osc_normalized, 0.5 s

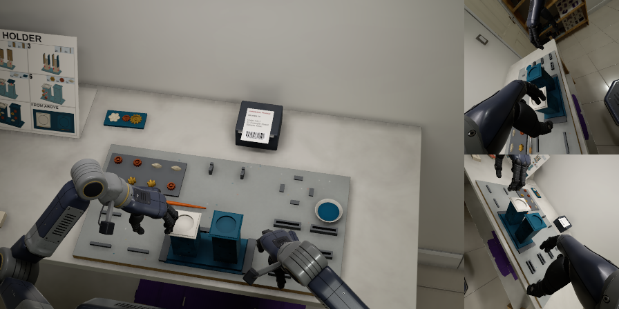R 409 -177 195, 0 0 -100, 87 50 0, 83, tips 15 -2 124, 24 95 126, 7 96 125, -10 40 66, -22 39 59. L 457 108 194, 0 0 -100, -30 95 0, 45, tips 15 -16 125, 24 -76 126, 6 -76 125, -10 -40 66, -21 -40 59. Base. Camera -311 -239 1621, 57 12 -81, 18 -98 -2

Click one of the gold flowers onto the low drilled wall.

[0.000, 0.000, 0.000, 0.000, 0.000, 0.000, -0.72, 0.000, 0.000, 0.000, 0.000, 0.000, 0.000, 0.000, 0.000, 0.000, 0.000, 0.000, 0.000, 0.000, 0.000, 0.000, 0.385, 0.235, -0.206, -0.005, 0.000, 0.568, 0.43, 0.001, -0.033, -0.003, -0.003, 0.019, -0.003, 0.000, 0.017, -0.003, 0.000, 0.000, 0.000, 0.000, 0.000, 0.000, 0.000, 0.000, 0.000]
